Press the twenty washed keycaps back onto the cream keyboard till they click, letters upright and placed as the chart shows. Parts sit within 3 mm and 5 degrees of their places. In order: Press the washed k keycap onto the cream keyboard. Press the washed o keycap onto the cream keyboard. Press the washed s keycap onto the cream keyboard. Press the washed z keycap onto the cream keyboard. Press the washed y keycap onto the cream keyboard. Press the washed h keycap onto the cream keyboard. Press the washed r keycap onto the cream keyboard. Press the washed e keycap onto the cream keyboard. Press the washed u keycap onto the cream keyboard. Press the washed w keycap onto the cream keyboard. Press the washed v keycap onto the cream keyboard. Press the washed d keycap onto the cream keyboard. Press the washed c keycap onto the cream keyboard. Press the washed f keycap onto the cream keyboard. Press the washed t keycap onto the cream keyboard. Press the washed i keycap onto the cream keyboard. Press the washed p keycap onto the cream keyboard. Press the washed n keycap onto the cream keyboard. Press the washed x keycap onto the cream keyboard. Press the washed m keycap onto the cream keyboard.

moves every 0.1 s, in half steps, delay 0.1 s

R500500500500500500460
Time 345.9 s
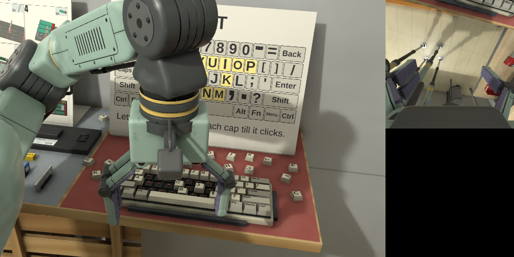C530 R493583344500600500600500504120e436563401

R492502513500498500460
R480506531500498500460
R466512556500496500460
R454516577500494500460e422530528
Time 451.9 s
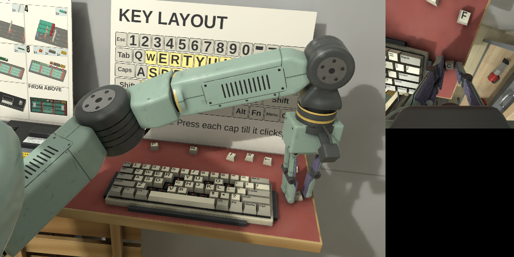C530 R551610392500600500600500508024e466579395

hold
R500500500
hold
hold
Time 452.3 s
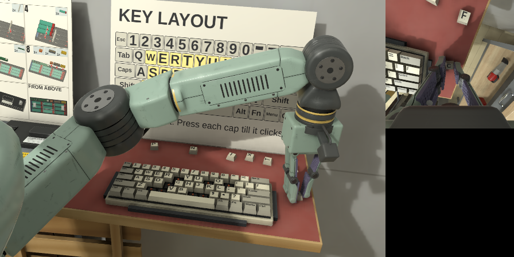C530 R551610392500600500600500508015e466579395

hold
hold
hold
R500472500
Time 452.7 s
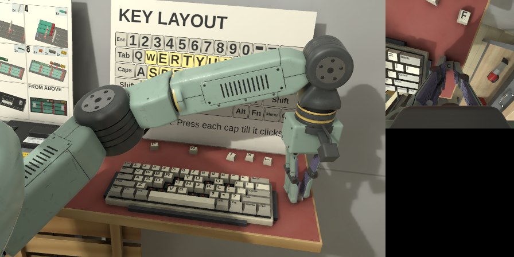C530 R551610392500600500600500508014e466579395

R496448501
R476444497500502500500
R452458497501506502500
R422476496500510500500
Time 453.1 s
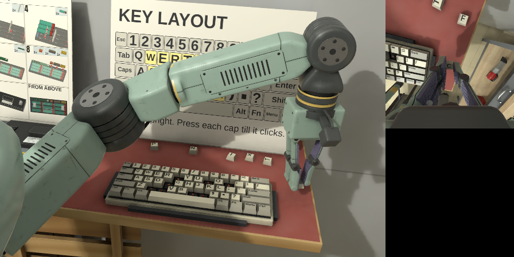C530 R548601392500600500600500507014e463574395

R396492495500512500500
R377498496498514501500
R364500495497514502500e373488543
R361502493498514504500e369488533
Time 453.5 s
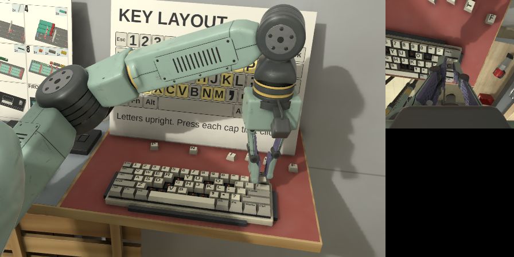C530 R525599391501600501600499498014e439573406

R363500494498516504500
R376500494498514504500
R397502497497512502500e400492500
R423508495498510501500e417488493
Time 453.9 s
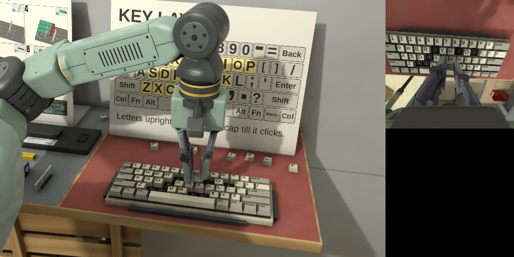C530 R498599389501600501599499488014e414573409

R446516496500506503500e444502498
R473520500
R491520501
R500512500
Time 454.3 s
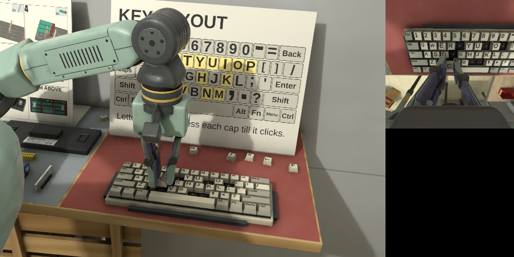C530 R488602389500600500599500484014e406574409

hold
R500500500
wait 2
R500502500
R499506498
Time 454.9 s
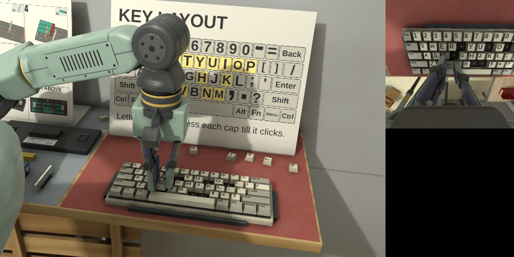C530 R488603389500600500599500484014e406574409

R500508500
R500506500
R500504500500502500500
R500502500500502500510
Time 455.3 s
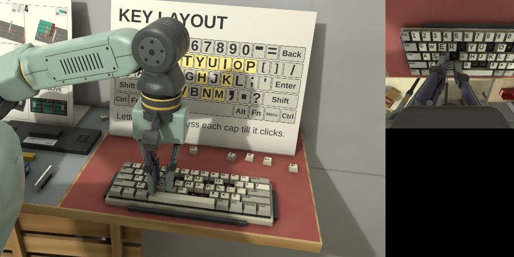C530 R488605389500600500599500484014e406575410

R500502500500500500506
hold
R500500500
hold
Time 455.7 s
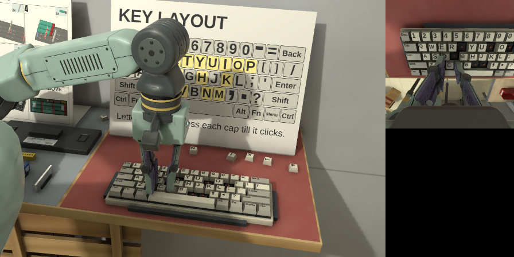C530 R488605389500600500599500484020e406575410

R500496500
R500494500
R500494500
hold
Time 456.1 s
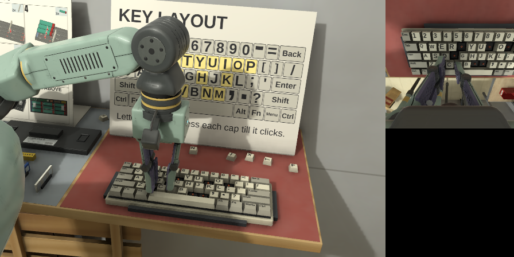C530 R488604389500600500599500483020e406575409

hold
hold
R500500500500500500480
hold
hold
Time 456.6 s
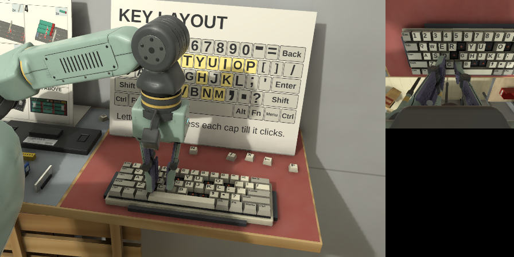C530 R488604389500600500599500483012e406574409

hold
hold
hold
R500504500
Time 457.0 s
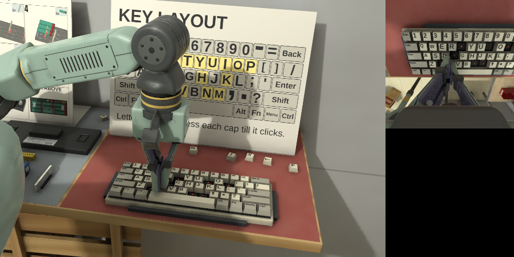C530 R488604389500600500599500483000e406574409

R500512500
R500516500
R500514500
R500514500
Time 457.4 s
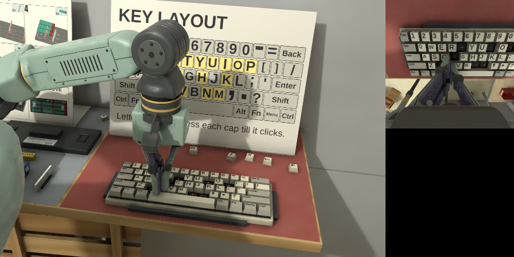C530 R488605389500600500599500484000e406575410

hold
hold
R500494500500500500518
R503476500
R520464508
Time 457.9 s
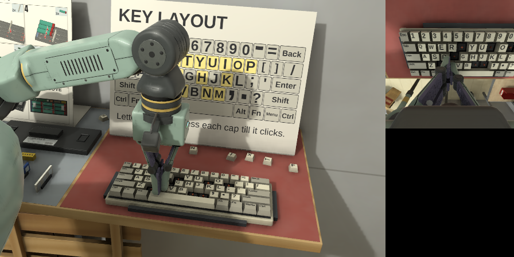C530 R488605389500600500599500484000e406575410

R540466516
R567482526
R586496535
R602500541
